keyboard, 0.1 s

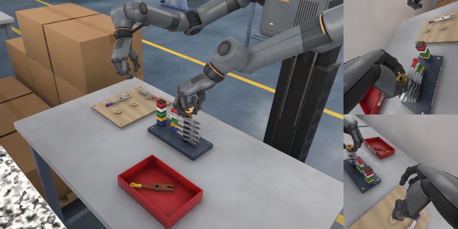R -132 459 961, 32 94 -5, -37 7 -93, 22, tips 17 20 107, 26 73 109, 6 44 75, -13 40 67. L 64 485 770, 0 100 0, 100 1 10, 21, tips 17 -29 123, 25 -67 125, 6 -65 125, -13 -42 57. Base. Camera 619, 1 55 84, 100 -2 0

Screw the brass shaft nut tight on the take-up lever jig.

L> w1 e7 x15
